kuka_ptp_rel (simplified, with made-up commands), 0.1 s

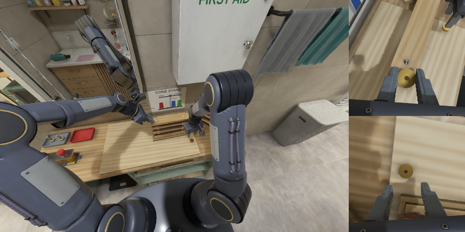R joints -30 40 -38 113 6 33 -21, 421 -210 79, 0 0 -100, -24 97 0, 41. L joints -9 29 5 101 14 39 107, 489 31 222, 15 -55 -82, -96 -27 0, 25. Torso joints 513. Base. Camera 49 -16 743, 63 -13 -76, -20 -98 0

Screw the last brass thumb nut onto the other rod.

R: PTP_REL {A1 0.09, A2 0.26, A3 0.15, A4 0.13, A5 0.14, A6 -0.37, A7 0.00}
L: GRIP(17.3)
